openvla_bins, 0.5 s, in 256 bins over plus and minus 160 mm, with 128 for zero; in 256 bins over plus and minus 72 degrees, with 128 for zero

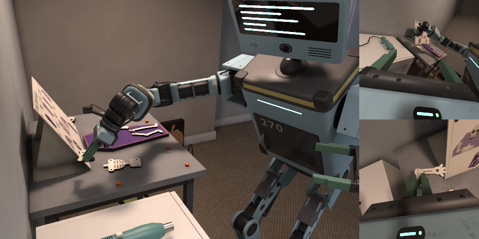R -302 120 969, -60 78 15, -27 -37 89, 12. L 330 100 701, -91 -11 41, 41 -51 76, 110. Base. Camera 598, 2 -92 -39

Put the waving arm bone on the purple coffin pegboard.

153 99 178 129 75 107 1 128 128 128 128 128 128 255 128 128 128
